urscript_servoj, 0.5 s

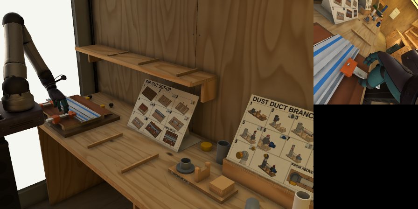R joints -63 39 -20 119 -23 56 151, 329 121 106, 2 -11 -99, 3 -99 11, 51, tips 15 14 124, 23 79 125, 6 80 125, -10 40 66, -21 39 59. Torso joints 725. Base. Camera -380 -1495 811, 62 69 -37, 74 -67 -1
servoj([-1.0946, 0.6776, -0.3405, 2.0788, -0.4008, 0.9809, 2.6345])
rq_move(120)
set_thumb([0.015, 0.014, 0.124])
set_index([0.023, 0.079, 0.125])
set_middle([0.006, 0.080, 0.125])
set_ring([-0.010, 0.040, 0.066])
set_little([-0.021, 0.039, 0.059])
set_torso([0.725])
set_base([0.000, 0.000, 0.0000])

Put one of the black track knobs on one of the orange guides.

servoj([-1.1420, 0.6004, -0.3196, 1.9673, -0.5503, 1.0453, 2.4273])
rq_move(116)
set_thumb([0.015, 0.013, 0.124])
set_index([0.023, 0.080, 0.125])
set_ring([-0.010, 0.040, 0.065])
